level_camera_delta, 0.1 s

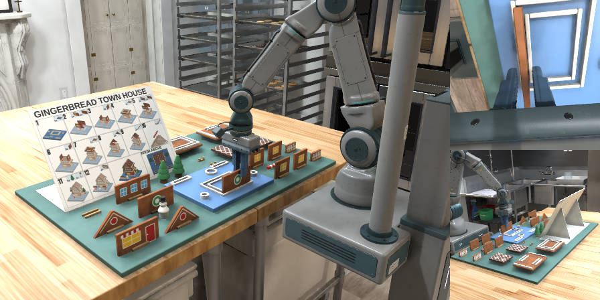R 47 563 1238, 0 100 0, -72 0 70, 18. Base. Camera 1547, 0 37 93, 100 0 0

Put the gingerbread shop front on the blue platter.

R497470496 B500500500
